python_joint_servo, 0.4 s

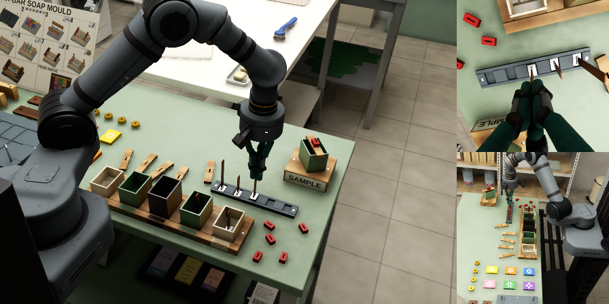R joints -18 67 41 92 -14 55 -95, 480 -259 88, 0 0 -100, -52 85 0, 3. Torso joints 792. Base. Camera -326 -527 847, 71 31 -63, 42 -91 3
arm.servo_j([-0.314, 1.165, 0.707, 1.605, -0.252, 0.965, -1.661])
arm.gripper.move(0.003)
torso.move(0.792)
base.move(0.000, 0.000, 0.000)

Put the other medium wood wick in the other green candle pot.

arm.servo_j([-0.319, 1.147, 0.478, 1.669, -0.315, 1.167, -1.700])
arm.gripper.move(0.000)
